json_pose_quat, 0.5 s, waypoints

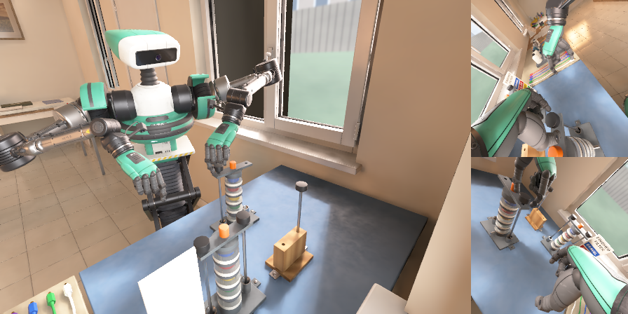R 453 -73 215, 1 0 -100, 76 64 1, 49, tips 15 3 124, 15 90 125, 6 44 75, -10 40 66, -22 39 59. L 448 137 257, -1 -1 -100, -53 85 -1, 26, tips 15 -18 124, 15 -75 125, 6 -43 74, -10 -40 66, -21 -39 59. Base. Camera 1095 -56 583, -85 33 -41, 38 92 -5
{"right": {"position": [0.453, -0.073, 0.215], "rotation": [0.007, 0.422, 0.907, 0.000], "gripper": 0.049, "thumb": [0.015, 0.003, 0.124], "index": [0.015, 0.090, 0.125], "middle": [0.006, 0.044, 0.075], "ring": [-0.010, 0.040, 0.066], "little": [-0.022, 0.039, 0.059]}, "left": {"position": [0.448, 0.137, 0.257], "rotation": [0.005, 0.278, -0.961, 0.004], "gripper": 0.026, "thumb": [0.015, -0.018, 0.124], "index": [0.015, -0.075, 0.125], "middle": [0.006, -0.043, 0.074], "ring": [-0.010, -0.040, 0.066], "little": [-0.021, -0.039, 0.059]}, "base": [0.000, 0.000, 0.000]}

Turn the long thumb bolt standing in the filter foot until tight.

{"right": {"position": [0.453, -0.074, 0.214], "rotation": [0.001, 0.422, 0.907, 0.000], "ring": [-0.010, 0.040, 0.065], "little": [-0.021, 0.039, 0.059]}, "left": {"position": [0.446, 0.135, 0.256], "rotation": [0.009, 0.650, -0.760, 0.002], "gripper": 0.027, "middle": [0.006, -0.044, 0.074]}}
